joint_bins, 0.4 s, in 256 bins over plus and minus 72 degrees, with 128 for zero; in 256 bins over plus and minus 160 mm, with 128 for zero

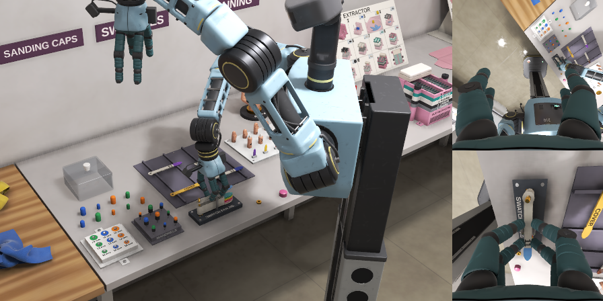R joints 83 50 -117 124 -104 67 -53, 306 -161 68, -15 1 -99, 63 -77 -10, 7, tips 19 -11 131, 19 12 131, -19 12 131, -19 -11 131. L joints 154 6 -139 47 -23 115 -64, 454 141 623, 0 0 -100, 0 -100 0, 112, tips 19 66 131, 19 -66 131, -19 -66 131, -19 66 131. Torso joints 772. Base. Camera 187 1280 1168, 5 -84 -55, -100 -8 3

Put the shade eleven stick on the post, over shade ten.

125 128 124 133 109 127 138 0 128 128 128 128 128 128 128 128 128 128 128 128 128 128 128 128 128 128 128 255 128 128 128 128 128 128 128 128 128 128 128 128 128 128 128 128
